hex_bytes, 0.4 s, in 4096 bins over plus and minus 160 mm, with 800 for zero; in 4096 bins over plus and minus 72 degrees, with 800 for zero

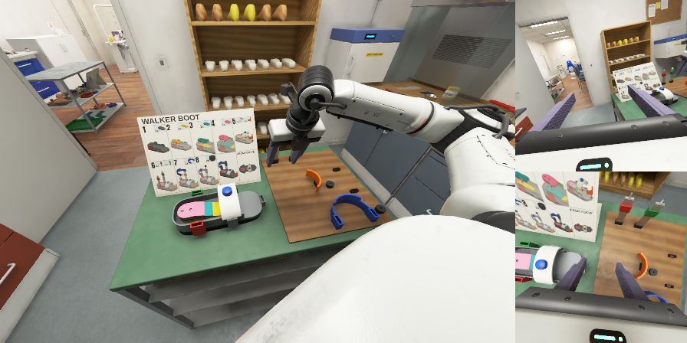R 76 338 429, -12 93 36, 97 3 24, 71. L -490 168 -66, -6 7 100, 100 6 6, 128. Base. Head -35 42. Camera 528, 0 67 75, 100 0 0

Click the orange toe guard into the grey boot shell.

7EFD399F67B781480F711800800800800800800000800800800800800
